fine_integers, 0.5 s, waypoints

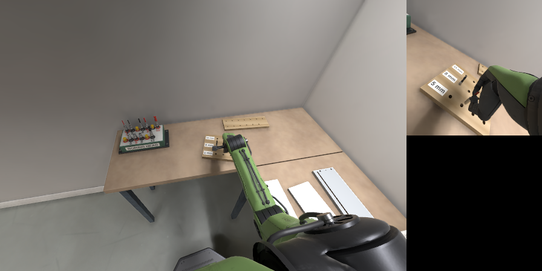R 574 -283 79, 8 -3 -100, 94 -32 9, 0, tips 18 37 106, 19 52 108, 7 44 69, -10 40 61. Base. Head -17 49. Camera 125 -23 755, 63 -20 -75, -30 -96 0
57350,-28337,7939,24972,17884,767,0,1773,3679,10628,1930,5227,10833,665,4367,6936,-992,4044,6118,0,0,0,-3002,8499

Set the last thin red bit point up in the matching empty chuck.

59449,-24963,18624,24526,18508,782,6,1832,3983,10510,1978,4923,10675,663,4360,6810,-992,4141,6024,-1,0,0,-2972,8503
